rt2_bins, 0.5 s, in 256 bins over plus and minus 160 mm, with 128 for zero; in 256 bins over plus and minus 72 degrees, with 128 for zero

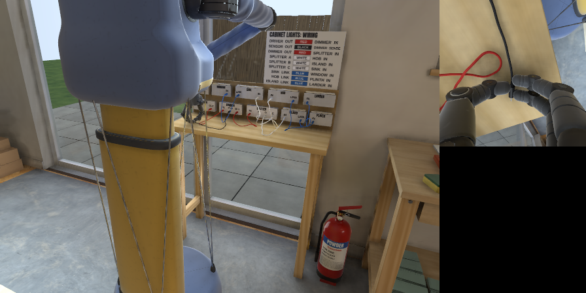R 551 121 864, 4 10 -99, -85 52 2, 3, tips 0 -15 158, 15 8 159, -15 12 160. Camera -963 -661 1377, 86 34 -37, 38 -93 1

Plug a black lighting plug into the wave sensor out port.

0 152 136 188 128 127 95 255 128 130 127 128 125 128 128 126 127
